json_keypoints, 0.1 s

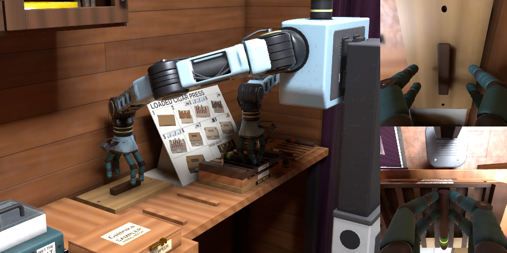R 285 -35 75, -4 0 -100, 0 100 0, 15, tips 19 -15 131, 19 16 131, -19 16 131, -19 -15 131. L 552 294 57, 0 0 -100, 100 -1 0, 85, tips 19 51 131, 19 -51 131, -19 -50 131, -19 51 131. Base. Camera -542 1417 617, 58 -78 -25, -80 -60 -1
{"right": {"points": [289.8, -34.7, 194.9, 284.6, -52.0, 75.1, 284.7, -17.4, 75.1], "thumb": [18.6, -14.8, 131.0], "index": [18.6, 16.1, 130.8], "middle": [-18.6, 16.0, 130.5], "ring": [-18.6, -15.2, 130.6]}, "left": {"points": [552.1, 294.1, 176.7, 604.3, 294.1, 56.5, 499.0, 294.8, 57.0], "thumb": [18.7, 50.6, 131.5], "index": [18.6, -50.8, 130.9], "middle": [-18.6, -50.4, 131.3], "ring": [-18.6, 50.7, 131.2]}, "base": [0.0, 0.0, 0.000]}

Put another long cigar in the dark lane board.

{"right": {"points": [289.3, -35.1, 191.6, 284.2, -45.2, 71.7, 284.1, -25.2, 71.7], "thumb": [18.6, -9.9, 128.7], "index": [18.6, 8.7, 128.5], "middle": [-18.6, 9.5, 128.2], "ring": [-18.6, -8.8, 128.4]}, "left": {"points": [552.1, 293.9, 176.8, 604.4, 294.1, 56.6, 498.8, 294.7, 57.0], "thumb": [18.7, 50.8, 131.5], "index": [18.6, -51.1, 130.5], "middle": [-18.6, -50.7, 131.3], "ring": [-18.6, 51.1, 131.2]}, "base": [0.2, -0.2, 0.000]}
